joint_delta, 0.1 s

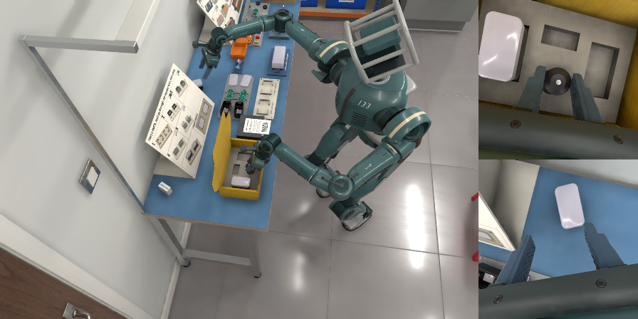R joints 96 88 -92 81 -95 65 6, 470 -623 129, 47 -13 -87, -23 -97 2, 62. L joints 75 6 -77 80 -121 75 32, 537 -94 63, 35 -30 -89, -64 -77 0, 32. Torso joints 311. Base. Camera 901 672 1480, -20 -49 -85, -86 50 -8

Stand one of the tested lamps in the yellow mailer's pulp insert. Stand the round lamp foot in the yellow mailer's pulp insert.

R475442474365559454398500 L495501497499496495500468 T506 B500500500
